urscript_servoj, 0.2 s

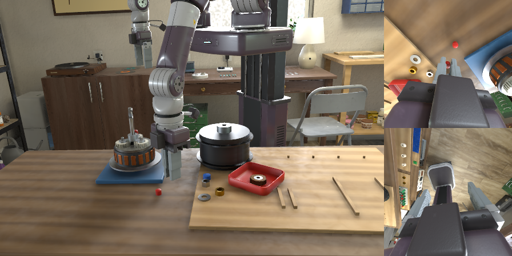R joints -9 9 32 124 0 15 9, 317 -148 247, 0 0 -100, 0 -100 0, 94. L joints 30 59 40 51 1 30 -19, 455 416 51, 1 0 -100, 20 -98 0, 13. Torso joints 867. Base. Camera 726 1093 412, -41 -85 -32, -89 45 -4
servoj([-0.1553, 0.1567, 0.5635, 2.1619, -0.0008, 0.2606, 0.1563]) # right
rq_move(0) # right
servoj([0.5240, 1.0293, 0.7011, 0.8876, 0.0092, 0.5175, -0.3257]) # left
rq_move(219) # left
set_torso([0.867])
set_base([0.000, 0.000, 0.0000])

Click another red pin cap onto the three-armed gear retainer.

servoj([-0.1545, 0.1564, 0.5636, 2.1622, 0.0004, 0.2600, 0.1541]) # right
servoj([0.4885, 0.8791, 0.7193, 0.9827, 0.0092, 0.5624, -0.2898]) # left
rq_move(254) # left
set_base([0.000, 0.000, 0.0001])
